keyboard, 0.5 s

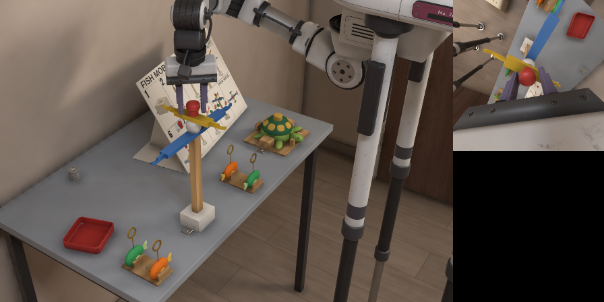R -81 696 1188, -1 100 0, -99 -1 -14, 40. Base. Camera 1040, 0 57 82, 100 0 0

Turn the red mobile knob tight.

> i1 q59
